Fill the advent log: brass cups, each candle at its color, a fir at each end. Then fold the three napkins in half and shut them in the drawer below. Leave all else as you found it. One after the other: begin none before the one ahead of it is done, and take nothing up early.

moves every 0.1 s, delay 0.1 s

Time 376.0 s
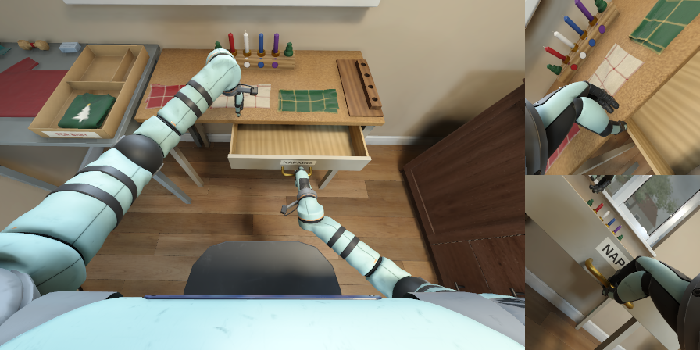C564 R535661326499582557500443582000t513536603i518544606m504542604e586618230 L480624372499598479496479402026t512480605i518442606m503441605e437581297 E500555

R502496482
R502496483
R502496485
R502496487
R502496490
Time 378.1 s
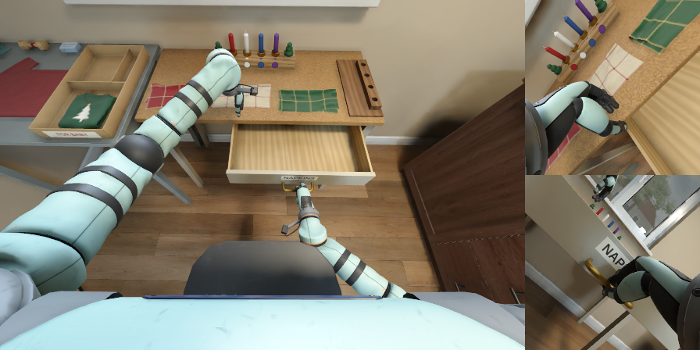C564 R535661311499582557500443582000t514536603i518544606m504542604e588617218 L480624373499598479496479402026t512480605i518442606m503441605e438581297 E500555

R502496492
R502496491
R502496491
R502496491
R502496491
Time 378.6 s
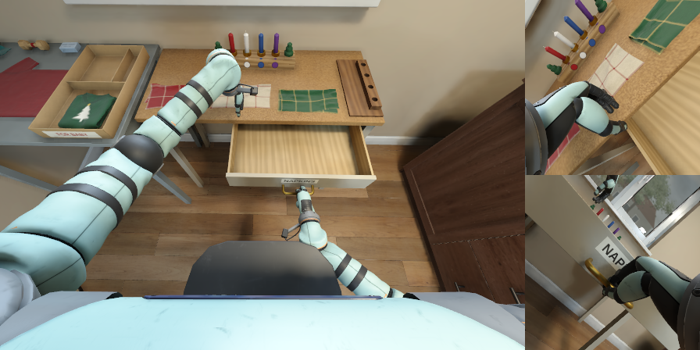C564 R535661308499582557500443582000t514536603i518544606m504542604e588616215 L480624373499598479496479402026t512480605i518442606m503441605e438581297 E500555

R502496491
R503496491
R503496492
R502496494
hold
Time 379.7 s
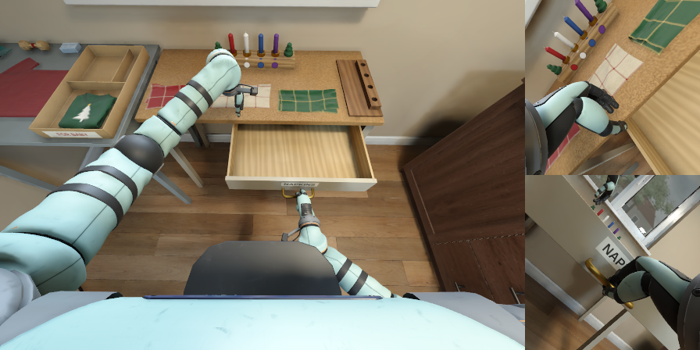C564 R534662305499582557500443582000t514537603i518544606m504541604e588616213 L480624373499598479496479402026t512480605i518442606m503441605e438581298 E500555

R500499499
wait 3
Rt503526484
Rt503525484i498478488
Rm500494496
hold
Rt502518491i499485494m500496498
R500498499t500504498i500497499m500499500
Rt499498500i501502501m500501501
Rt500497500i501502500m500502500
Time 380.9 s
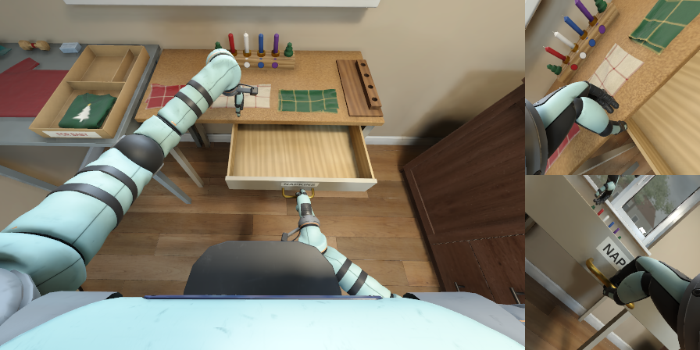C564 R534662305499582557500443582000t513536603i516545606m504541603e587616213 L480624373499598479496479402026t512480605i518442606m503441605e438581298 E500555

Rt500497500i501502500m500502500
Rt500497500i500503500m500503500
Rt500493500i500508499m500508500
Rt500487501i500513500m500513501
Ri500510499m500513501
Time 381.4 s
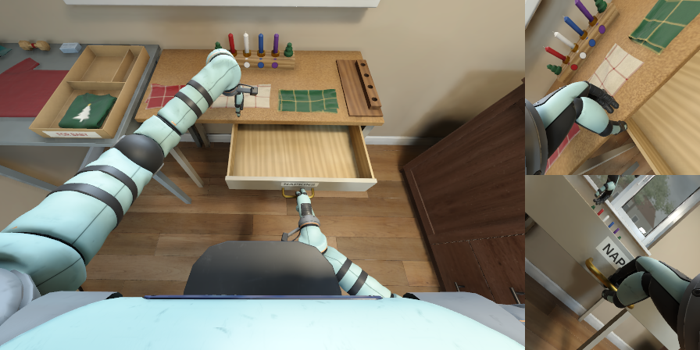C564 R534662305499582557500443582003t513531603i518549606m504545604e587616213 L480624373499598479496479402026t512480605i518442606m503441605e437581298 E500555

Rt500492501
Rt500497501
hold
hold
Rm499501500
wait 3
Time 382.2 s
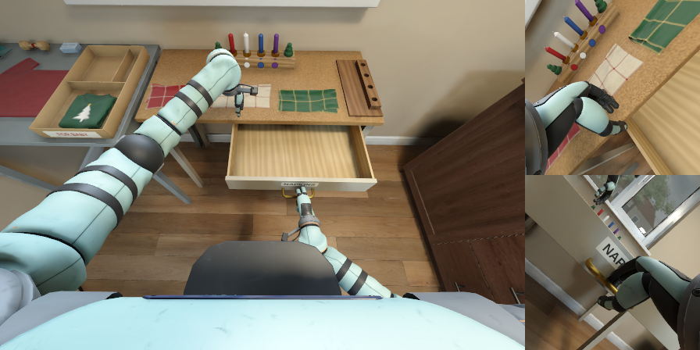C564 R534662305499582557500443582026t513520604i518559605m503559605e587616213 L480624373499598479496479402026t512480605i518442606m503441605e437581298 E500555

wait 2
R500499500
hold
R499499500
hold
Rm501501501
R500498499
R502493496
R502488492 L499497500
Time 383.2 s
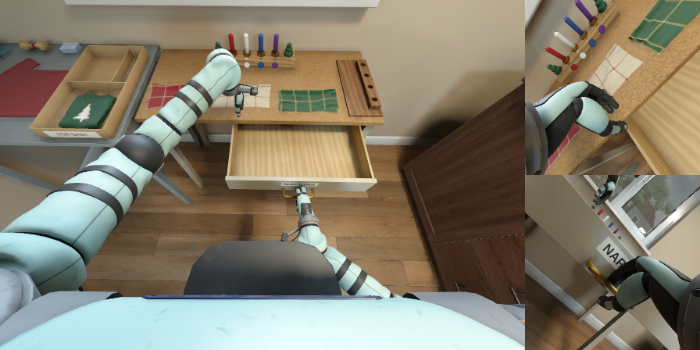C564 R534662305499582557500443582026t513520604i518559605m504558605e587616213 L480624373499598479496479402026t512480605i518442606m503441605e437581298 E500555

R500485491 L499497501501500500500
R499482491 L500497502
R499477493499500499500 L500496502502500500500
R499473495497500500500 L499495502
R498469499496500500500e503499501 L499496503502500500500
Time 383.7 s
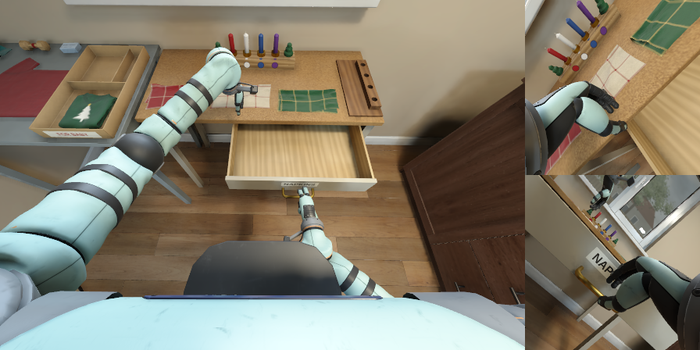C564 R535653301500582557499443582026t513520604i518559605m504559606e589614208 L480623374499598481496481402026t512480605i518442606m503441605e438581298 E500555

R498466502496500500500e502501506 L500496504
R499466505495500500500e499503508 L500495504502500500500
R499468509495500500500e495505512 L499495504
R498473515494500500500e491508519 L499496503502500500500
R498477520494500500500e488510526 L499496503502500499500
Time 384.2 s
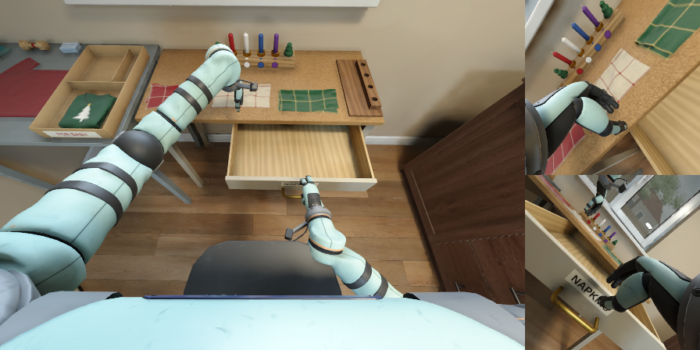C564 R534636303499587549499451587026t513520604i518559605m504559606e589615211 L480621377499599483496483401026t512480605i518442606m503441605e438579299 E500555

R497481525493500500500e485510532 L499496504502500499500
R497483529493499499500e482509537 L499496504502500500500
R496484530493499499500e481507539 L500495503
R496485531492499500500e480505540 L500495503502500500500
R497485531492499500500e479502541 L499495503
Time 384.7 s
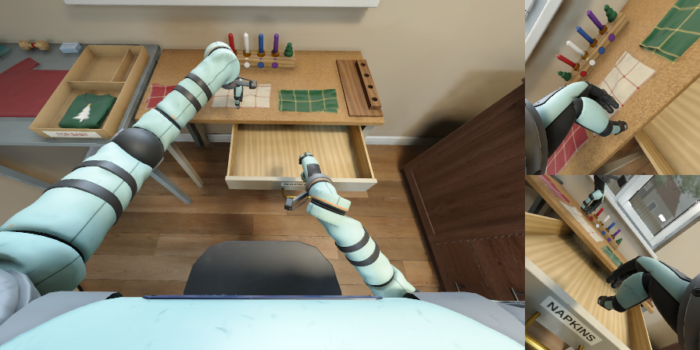C564 R532626318500593536498464593026t513520604i518559605m504559606e581620229 L480620380499599487496487401026t512480605i518442606m503441605e439578300 E500555

R497486531493499500500e482498542 L499496503502500500500
R496486531493499500500e491493546 L499496504502500500500
R497486531493500500500e495489547 L500495503502500500500
R497488532494500500500e500485546 L500495503
R497490532495500500500e500484542 L499495503502500500500
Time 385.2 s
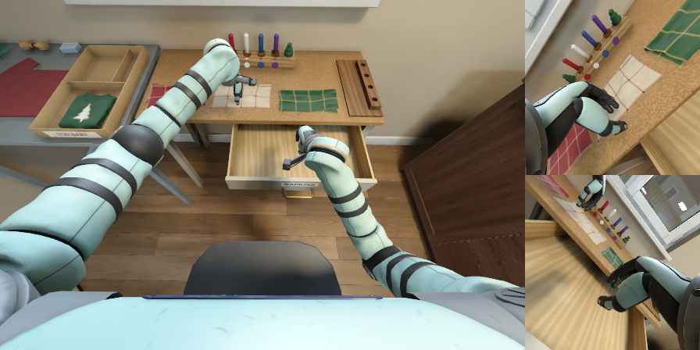C564 R531619335500598522496478598026t513520604i518559605m504559606e573618252 L480619382499600490496490401026t512480605i518442606m503441605e439577300 E500555

R498492532496500500500e496484535 L499495503
R498494532497499500500e494485531 L499496503502500500500
R497495533497499500500e494483530 L500495503502500499500
R497496533497500500500 L500495503502500499500
R497496533498500500500 L499495503502500500500
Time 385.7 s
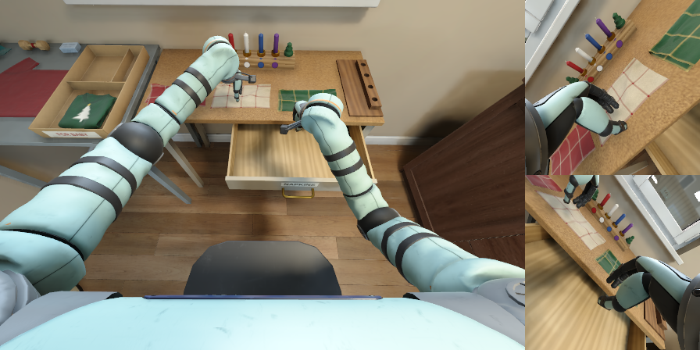C564 R529616354500599513495487599026t513520604i518559605m504559606e570609272 L479617385500600493496493400026t512480605i518442606m503441605e439575301 E500555

R498496533498500500500 L499496503502500500500
R498496532497499500500 L500496503502500500500
R497496533497499500500 L500496503
R497496533498500500500 L499495503502500500500
R498497532498500500500 L499495503
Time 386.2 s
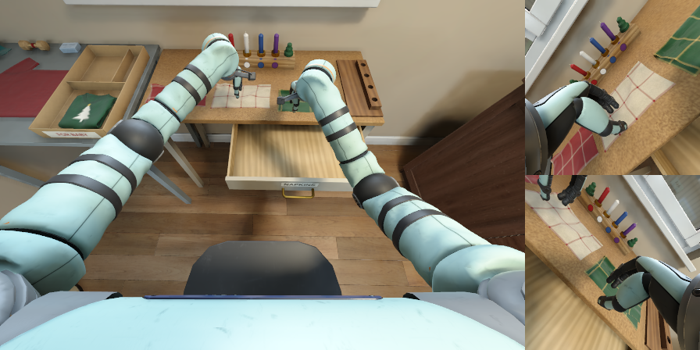C564 R527615372500600506494494600026t513520604i518559605m504559606e565597287 L479616388500600496496496400026t512480605i518442606m503441605e440574301 E500555

R498497528498500500500 L500496502502500500500
R499497523499500500500 L500496501
R499497518500500500500 L500496500
R500497514500500500500 L500496500501500500500
R500498509
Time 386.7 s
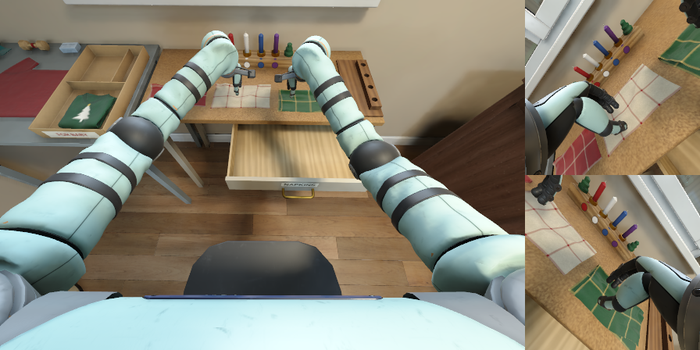C564 R526614387500600501494499600026t513520604i518559605m504559606e560583297 L479614389500600499496499400026t512480605i518442606m503441605e441573302 E500555

R500498504500500500500 L499498499
hold
R500498499
hold
hold
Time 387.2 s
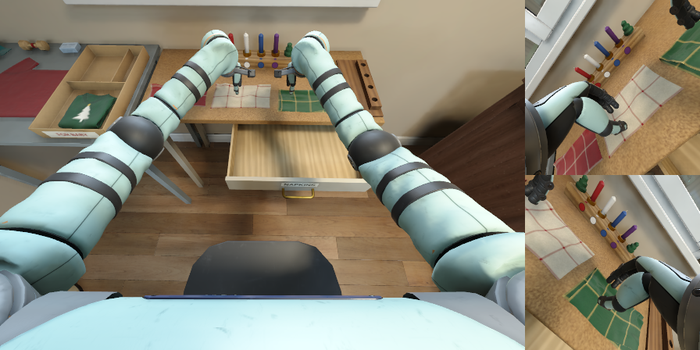C564 R526614391500600501494499600026t513520604i518559605m504559606e558579300 L479614390500600500496500400026t512480605i518442606m503441605e441573302 E500555

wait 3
R501498497
hold
R500498498
hold
hold
B502496500
B507487500
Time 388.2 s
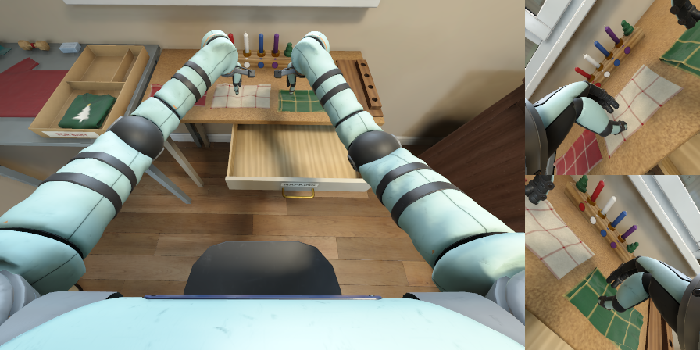C564 R526614390500600501494499600026t513520604i518559605m504559606e558579299 L479614390500600500496500400026t512480605i518442606m503441605e441573302 E500555

B513474500
B519463499
B523454499
B526449499
B527448500
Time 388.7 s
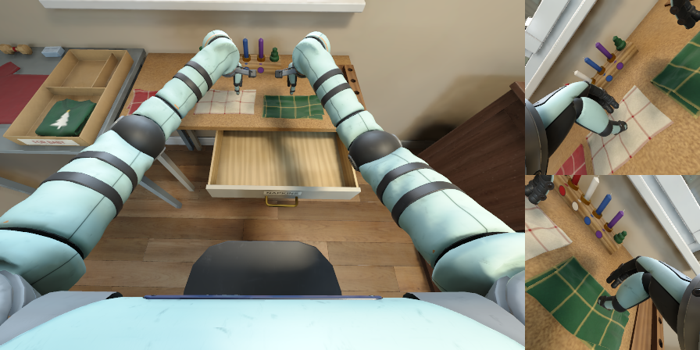C564 R526614391500600500494500600026t513520604i518559605m504559606e556579298 L480614390500600500496500400026t512480605i518442606m503441605e439572301 E500555

B526451500
L498498497 B522456499
B518464499
B513476500
B506488500
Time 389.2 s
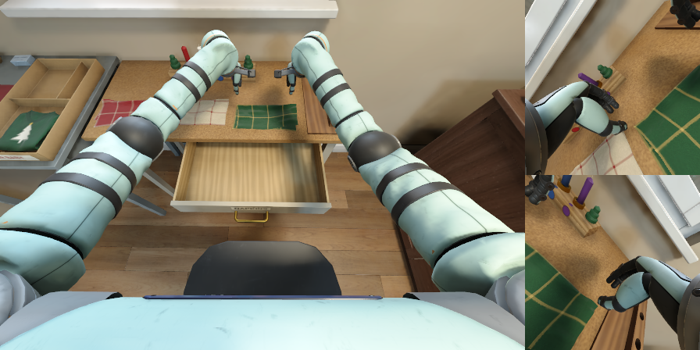C565 R525614390499600500494499600026t513520604i518559605m504559606e555579298 L478614390499600500496500400026t512480605i518442606m503441605e438573300 E500555

hold
hold
hold
hold
R503500500500500500500
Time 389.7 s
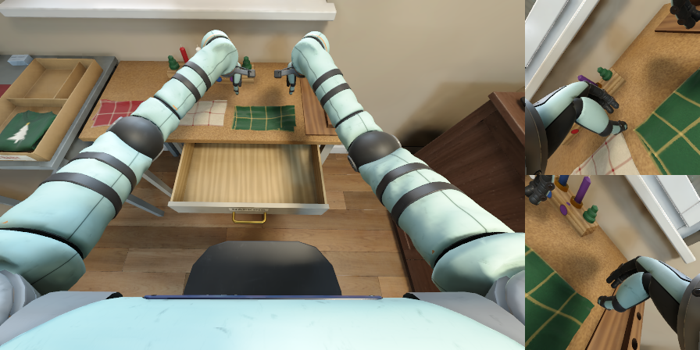C564 R526614390500600501494499600026t513520604i518559605m504559606e559580300 L479614390500600500496500400026t512480605i518442606m503441605e441573302 E500555

hold
hold
hold
R500500498 L499500498
R500508498e494510501 L500508498e507514500
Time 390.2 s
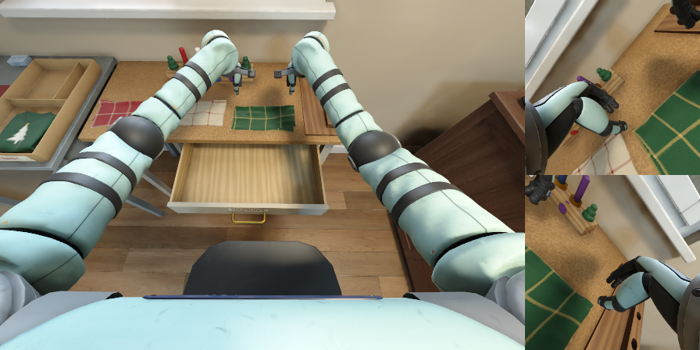C564 R526614390500600501494499600026t513520604i518559605m504559606e558579299 L479614390500600500496500400026t512480605i518442606m503441605e441573302 E500555

R500517499499500500500e491525501 L501517498499500500500e509531500
R500523499e491534502 L500522500e508539502
R500520500e491535502 L500520501e507539502
R500512499e490532502 L500512499501500500500e507536501
R500502498501500500500e490520501 Le509525499
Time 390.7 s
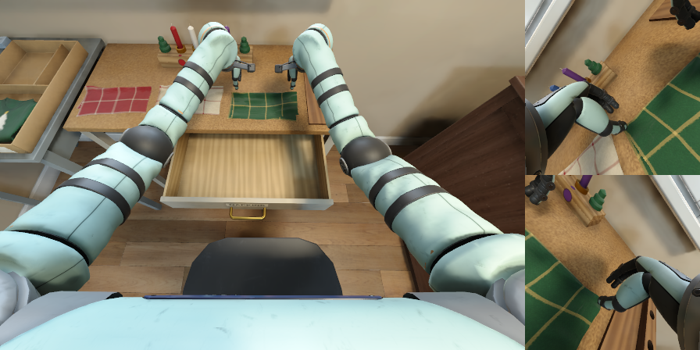C567 R526614384500600499494501600026t513520604i518559605m504559606e555582293 L479614384500600499496499400026t512480605i518442606m503441605e444578295 E500555

R500495497e492505500 L500495497
hold
hold
hold
hold
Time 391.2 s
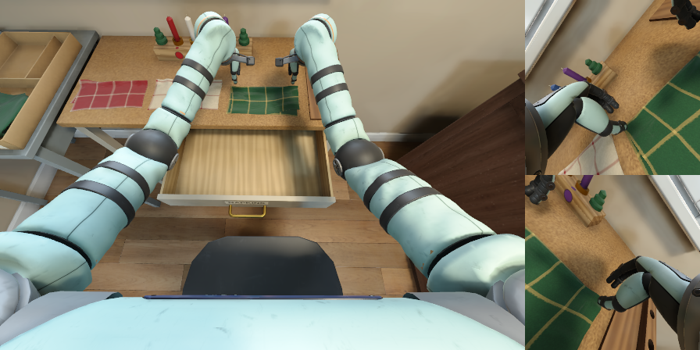C568 R526611383500600500494500600026t513520604i518559605m504559606e551586292 L479611383500600499496499400026t512480605i518442606m503441605e446582294 E500555

R499501499t500494500i500505500m499505500 L500501498t500504500i500495500m500496500
R498502497e503497502 L501502496t500505500
R497503495498499500500e505497503 L501504494499499500500
R497505495497499500500e504497503 L501506493498499500500e498499501
R497508496497499500500e503497503 L500508493498499500500e497499501
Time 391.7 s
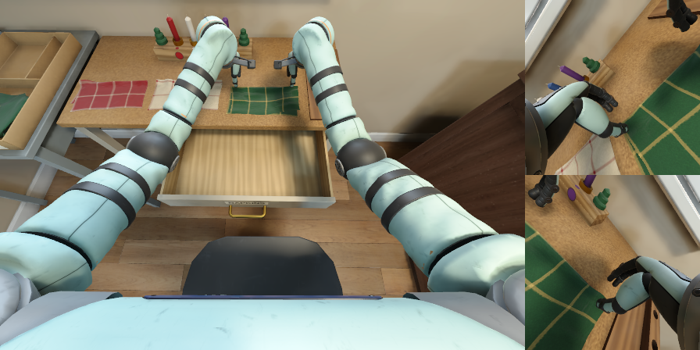C568 R525613382500600498493502600036t513515604i518564605m503564606e552585292 L480613381500600498496498400035t512484605i518437606m503437605e446583293 E500555

R497509496498499500500e502497502 L500508494498499500500
R498509496499499500500e503499501 L500510495
R499509496499499500500e504499502 L500510496499500500500
R500508497 L500508497
R500506498 L500506498
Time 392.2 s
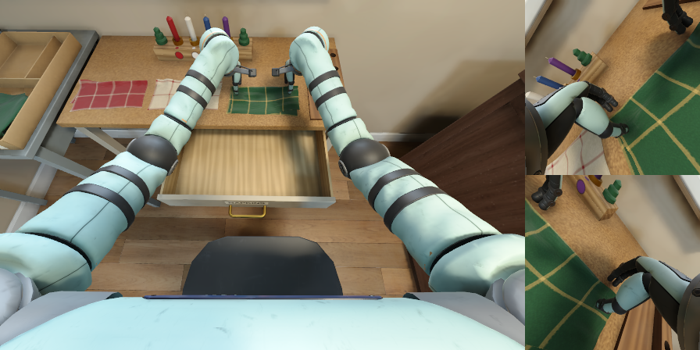C568 R524619380501600495492505600037t513514604i518564605m503564606e554586292 L480619379500600495497495400035t512485605i518437606m503437605e445584292 E500555

R500504498 L500503498
L500501498
R500500499 L500500499
R500500499m501501500 L500500499
hold
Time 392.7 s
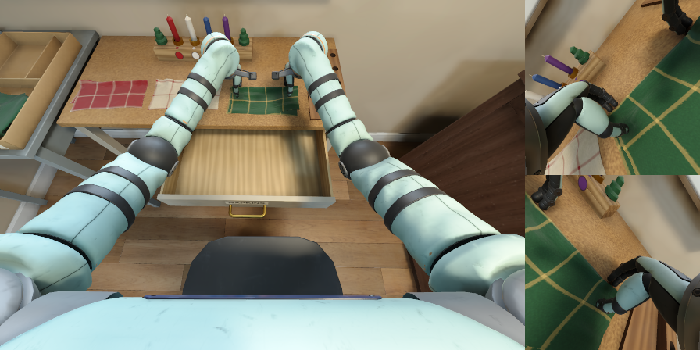C568 R523621381500600495492505600037t513514604i518564605m503564605e555586292 L480621379500600496497496400035t512485605i518437605m503437605e445585292 E500555

hold
R500499499 L500499499
R500498499i500501500m500501500 L500498499i499500500
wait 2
Rt500505500i500495500m500495500 Lt500493500i500505500m500505500
R500498498i500495500 Lt500494500
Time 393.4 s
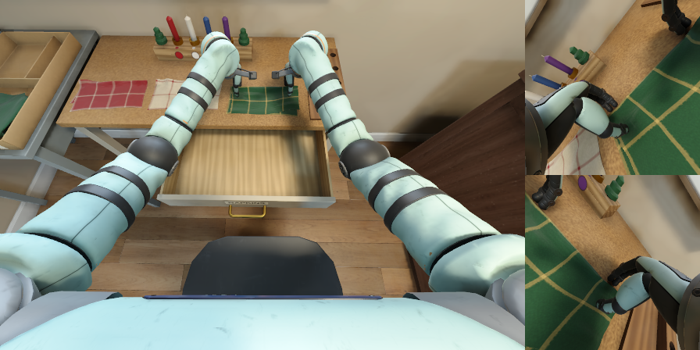C568 R523620380500600495492505600037t513514604i518564605m504565605e554586292 L480620379500600495497495400035t512485605i517437605m503437605e445585292 E500555

Lt500494500i501505500m500505500
Rt500504500i500495500m500495500 L500498498t500494500i500506500m500505500
Rt500504500i500496500m500495500 Lt500495500i500506500m500505500
Ri500495500m500495500 Lt500495500i500506500m500505500
Rt500504500i500495500m500495500 Lt500495500i500506500m500505500
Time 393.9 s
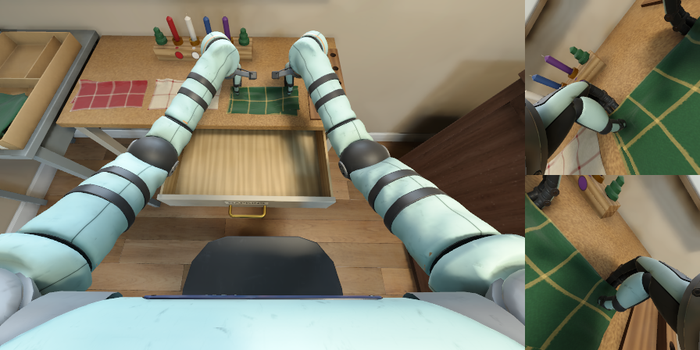C568 R523620380500600495492505600023t513521604i518557605m504557605e554586292 L480620379500600495497495400018t512476605i518446606m503445605e445585292 E500555

Rt500504500i500495500m500495500 Lt500494500i500506500m500505500
Rt500504500i500495500m500495500 Lt500494500i500506500m500505500
Rt500504500i500495500m500495500 Lt500494500i500506500m500505500
Rt500504500i500495500m500495500 Lt500494500i500507500m500505500
Rt500504500i500495500m500495500 Lt500494500i500507499m500505500
